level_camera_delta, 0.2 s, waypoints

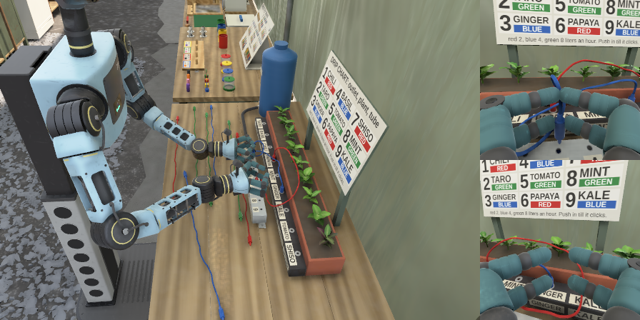R 121 768 863, 94 0 33, 33 0 -94, 17, tips 19 -16 109, 19 17 109, -19 16 109, -19 -17 109. L 95 821 1070, 100 -5 -1, -1 -1 -100, 0, tips 19 6 109, 19 -7 109, -19 -12 109, -19 12 109. Base. Camera 926, 2 63 77, 100 -3 0

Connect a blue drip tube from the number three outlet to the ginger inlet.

R500500500500500500501t500500500i500500500m500500500r500500500 L498503500500500500501t500495496i500508494m500508494r500492494 B500500500
